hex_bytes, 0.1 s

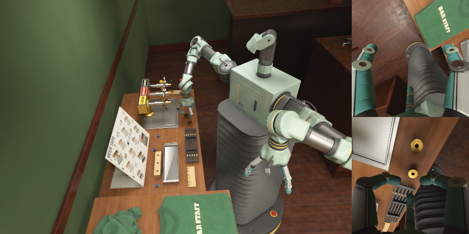R -9 1109 1332, 0 100 0, 99 0 -14, 43, tips 0 -30 132, 26 15 133, -25 14 133. L 274 753 547, 0 100 0, -100 0 3, 142, tips 0 82 147, 71 -41 147, -71 -41 147. Base. Camera 1204, -5 65 76, 100 8 0

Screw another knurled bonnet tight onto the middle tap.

7F082186E80180473BB2A800800800800800800800800800800800800800800800000800800800800800800800800800800800800
